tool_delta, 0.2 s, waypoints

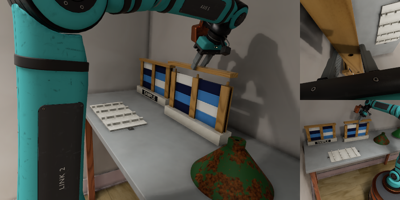R 199 101 809, -26 85 45, -87 0 -50, 38. Base. Camera 371, 1 30 95, 100 -5 0

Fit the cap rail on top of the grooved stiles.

R505490510500500500490 B500500500
